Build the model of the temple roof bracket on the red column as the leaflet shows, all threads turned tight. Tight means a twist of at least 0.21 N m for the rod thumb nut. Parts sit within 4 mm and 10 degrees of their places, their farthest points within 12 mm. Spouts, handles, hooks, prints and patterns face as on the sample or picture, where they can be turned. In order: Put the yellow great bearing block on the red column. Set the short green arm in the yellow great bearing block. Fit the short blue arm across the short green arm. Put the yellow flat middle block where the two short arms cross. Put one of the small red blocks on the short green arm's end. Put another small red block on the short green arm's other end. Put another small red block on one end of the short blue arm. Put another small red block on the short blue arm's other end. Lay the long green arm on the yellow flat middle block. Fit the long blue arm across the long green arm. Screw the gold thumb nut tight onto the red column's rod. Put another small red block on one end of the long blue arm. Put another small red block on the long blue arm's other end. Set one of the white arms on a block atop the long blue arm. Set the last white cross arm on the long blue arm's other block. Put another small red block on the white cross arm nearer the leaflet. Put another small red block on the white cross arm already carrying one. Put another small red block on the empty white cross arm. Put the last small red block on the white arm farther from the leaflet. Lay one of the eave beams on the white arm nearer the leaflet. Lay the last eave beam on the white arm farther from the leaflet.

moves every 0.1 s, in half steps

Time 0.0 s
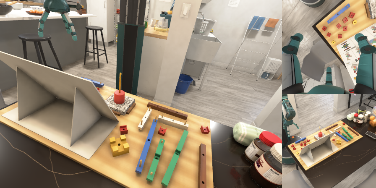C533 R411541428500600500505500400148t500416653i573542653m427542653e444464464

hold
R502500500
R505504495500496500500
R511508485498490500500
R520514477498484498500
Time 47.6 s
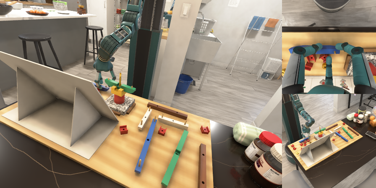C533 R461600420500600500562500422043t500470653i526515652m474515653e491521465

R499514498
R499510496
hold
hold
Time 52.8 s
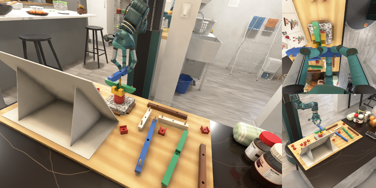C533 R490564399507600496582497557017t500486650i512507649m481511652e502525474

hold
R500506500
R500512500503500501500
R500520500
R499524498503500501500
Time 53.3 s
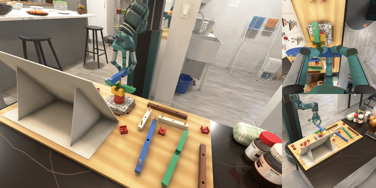C533 R490566399507600497582496557017t500486650i512507649m481511652e502525474

R500530500504500499500
R500530500
R500528500
R498526501
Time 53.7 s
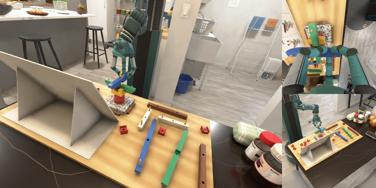C533 R490572399507600500582495557017t500486650i512507649m481511652e502525474

R498520501
R500514500
R501508497
hold
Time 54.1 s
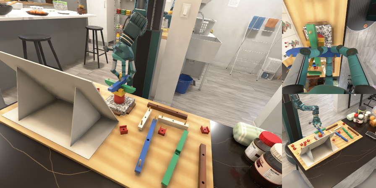C533 R490576399507600500582495557017t500486649i512507649m481511652e502525475

R502500499
R503500501i491495495
R502502503
R501502504
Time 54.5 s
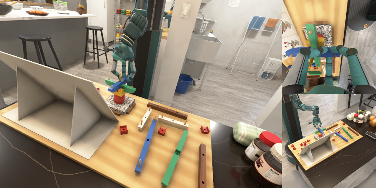C533 R490576399507600499582495557017t500486649i512507649m481511652e502525475

R498500504
R495500503
R496502501
R496502498
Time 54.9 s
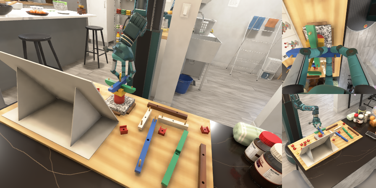C533 R490576399507600499582495557016t500487649i512507649m480511652e502526475

R499502496
R502500496
R503500498
R504502499
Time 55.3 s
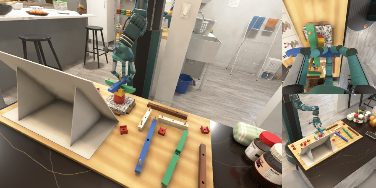C533 R490576399507600499582495557016t500487649i512507649m480511653e502525475

R501504502
R498506501
R498504501
hold
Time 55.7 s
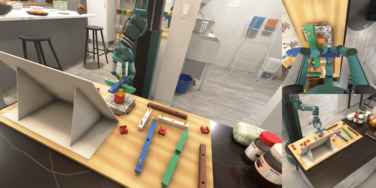C533 R490577399507600499582495557016t500487649i512507649m480511653e502525475

hold
R500500500496500501500
R500502500494500502500
R501506502
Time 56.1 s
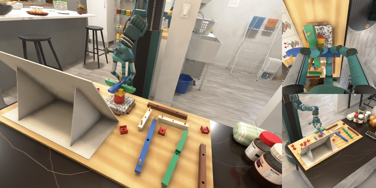C533 R490578399506600497582497557016t500487649i512507649m480511653e502526476

R500508500
R500510500
R497508499498498501500
R496504501498490501500
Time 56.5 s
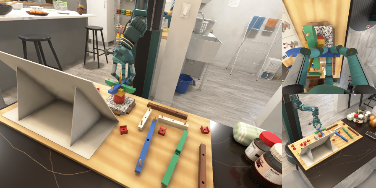C533 R490580399506600496582497558016t500487649i512507649m480511652e502526477

R494500502500484500500
hold
hold
R500502500
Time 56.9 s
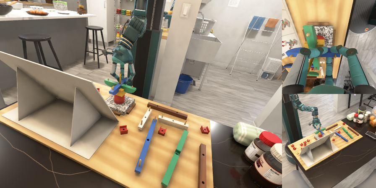C533 R489579399506600497578497563016t500487649i512507649m480511653e501526478

hold
hold
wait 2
Rt500503498i494496496m516491492
Rt500496501i501500500m509495496
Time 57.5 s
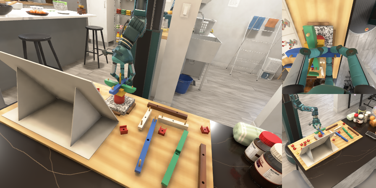C533 R489580399506600497578497563016t500487649i512507649m480511653e501526478

Rt500489503i508505503m500500499
Rt500488504i511506504m497502500
Rt500487504i511506503
Rt500487503
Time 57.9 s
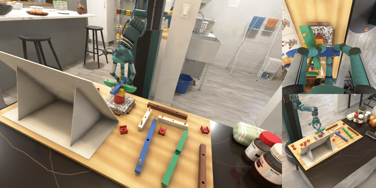C533 R489579400506600497578497563031t500481650i522513653m478513652e501526478

Rt500487504i502501500
Rt500487504
Rt500486505
Rt500485505
Rt500484505i499499500
Rt500483505
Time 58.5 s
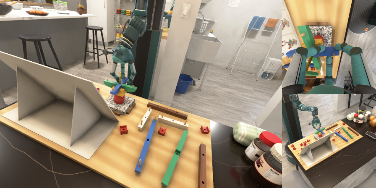C533 R489579400506600497578497563033t500479651i523514653m477513653e502526478

Rt500482505
Rt500482505
Rt500481505
Rt500480505i498499499
R497490492t500475505i502501499m497502500
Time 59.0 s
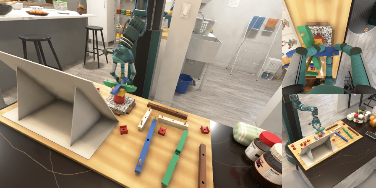C533 R489579400506600497578497563034t500477651i523513653m477513653e502526478

R497466492t500473504i503502499
R481448501502504499500t500480502
R454438517500512500500t500496500i502501500
R425456539501518502500t500507499
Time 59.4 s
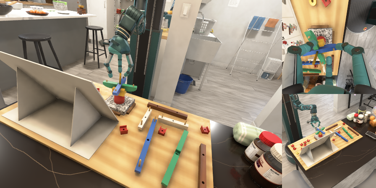C533 R483569402506600497581497559054t500454655i526515652m474515653e501526478

R401488553502524503500t500515498
R390516558505528504500t500513498
R387530558505530504500
R390534555503530505500t500504499
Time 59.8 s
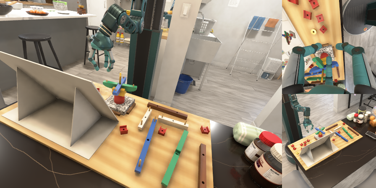C533 R461572414504600498591497542045t500468653i526515652m474515653e497527482

R392534554503528505500
R402530552503526505500
R415526546502522506500
R432520534501518504500
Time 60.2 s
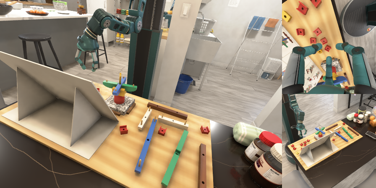C533 R442578424501600499597499525044t500469652i526515652m474515653e493527484

R451516524501512504500
R470508513501508502500
R489504505501504502500
hold
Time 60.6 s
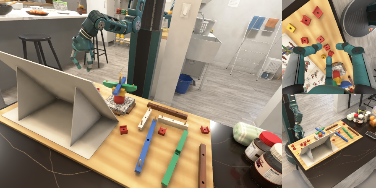C533 R436580426500600500598500520044t500469652i526515652m474515653e491527484

hold
hold
B504500500
B515500500
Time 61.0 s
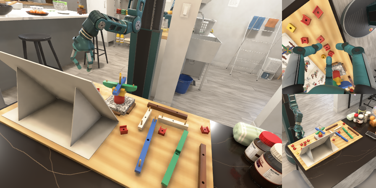C533 R436579426500600500598500520044t500469652i526515652m474515653e491527483

B532500500
B546500500
B555500500
B557500500
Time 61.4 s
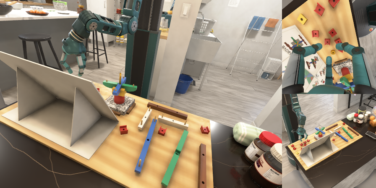C533 R430580407500600500598500520044t500469652i526515652m474515653e486527468

B553500500
B542500500
B527500500
hold
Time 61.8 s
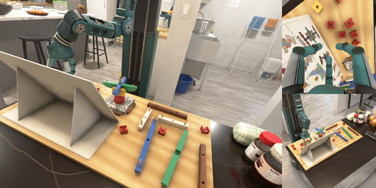C533 R425580392500600500598500520044t500469652i526515652m474515653e480527451

hold
hold
R501498504
hold
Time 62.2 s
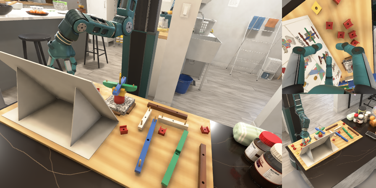C533 R425579394500600500598500520044t500469652i526515652m474515653e480527451

hold
hold
hold
hold
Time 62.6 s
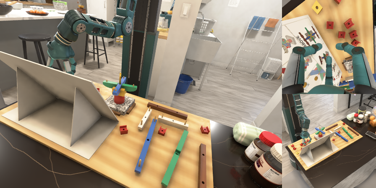C533 R425580393500600500598500520044t500469652i526515652m474515653e480527451

R485508510500506500500
R464520517500510500500
R441532528500516500500
R430538536500520500500
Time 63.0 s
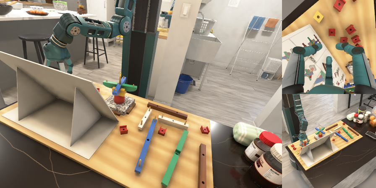C533 R417584397500600500599500512044t500470652i526515652m474515653e478526450

R424540542500524500500
R423542543500524500500
R431536537500520500500
R443530529501514502500
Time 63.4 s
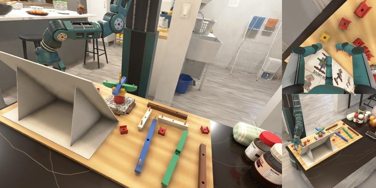C533 R402592405501600500600499497044t500470652i526515652m474515653e470524447

R459522521499510503500
R472516516499508503500
R487508509
hold
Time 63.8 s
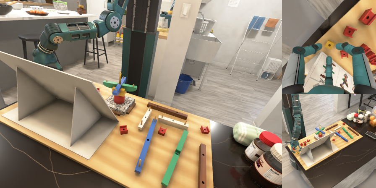C533 R397595408500600500600500492044t500470652i526515652m474515653e465523446

hold
hold
R501518497502498499500
R501534497
R499540498
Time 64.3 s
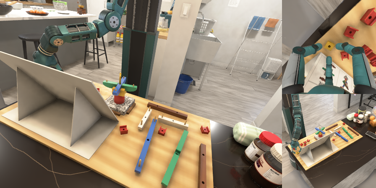C533 R397598408500600500600500493044t500470652i526515652m474515653e464522445

R499532498
R500526500
R500520500
R500514500
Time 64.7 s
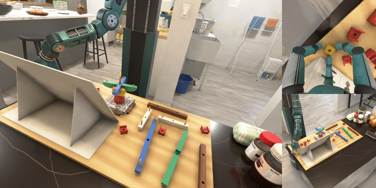C533 R397604408500600500600500493044t500470652i526515652m474515653e462521444

R499510498
hold
hold
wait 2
Rt500503500i498499500m502499500
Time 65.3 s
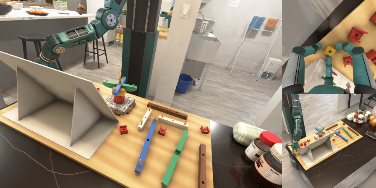C533 R397605407500600500600500493043t500470652i526515652m474515652e462521443

Rt500508500i494496500m504498500
Rt500505500i492495500
Rt500505500i496498500m504498500
Rt500504500i496498500m505497500
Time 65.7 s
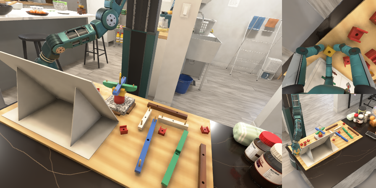C533 R397605407500600500600500493033t500477652i520512652m476514653e462521443

hold
Ri500500501m505497500
Rt500502499i497498499m505497498
Rt500505498i492496496m509495496
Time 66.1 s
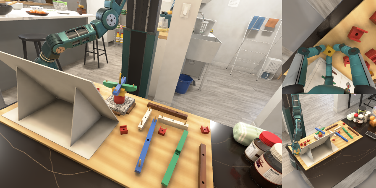C533 R397605407500600500600500493029t500480652i519511653m477513653e462521443

Rt500508496i489493494m512493494
hold
Rt500505498
Rt500502499
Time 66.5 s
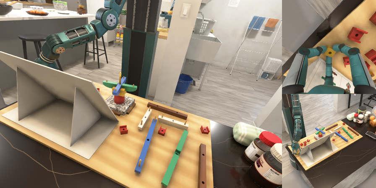C533 R397605407500600500600500493025t500484650i518511652m479512652e462521443

R501500502i490494495
R501490502e501490502
R500474500e500474500
R499458498m512494495e500460500
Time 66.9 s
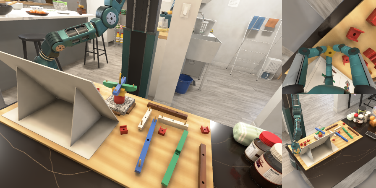C533 R397602408500600500600500493025t500484650i518511652m479512652e462519443

R499454498i489495495m512494495e500456500
R500462500i489495495m512494495e499458498
R500478500i489495495m512495495e499472498
Ri489496495m512495495
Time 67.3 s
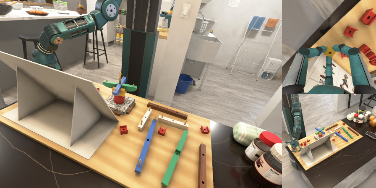C533 R397596408500600500600500493025t500484650i518511652m479512652e462511443

Ri489496495m512495495
Ri489496495m512495495
Ri489496495m512495495
Ri489496495m512495495
R511496498500496500500i489496495m512495495
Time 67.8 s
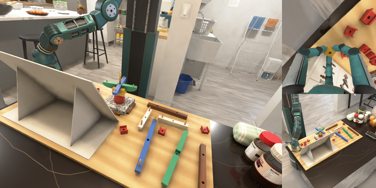C533 R397596407500600500600500493025t500484650i518511652m479512652e462511443

R524490496500492500500i489496495m512495495
R543480492500486500500i489496495m512495495
R561470487500480500500t500501500i489496495m512496495
R580462482500472500500i489497495m513496495
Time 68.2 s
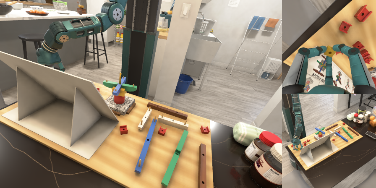C533 R405592406500600500600500503025t500483650i518510652m479512652e470514448

R596456478500466500500i489497495m512496495
R605452477500460500500t500502499i489497495m512496495
R611450475500456500500i488497495m513496495
R613448474499452498500i488497495m512496495
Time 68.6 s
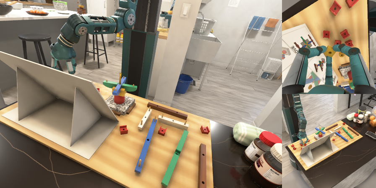C533 R425582401499600500596501529025t500483650i518511651m479512652e484518457

R616448475499450498500i488497495m512496495
R614448476501448497500i488497496m512496496
R613448474502446499500i488497496m512496496
R615448473499444498500t500501500i488497495m513496495
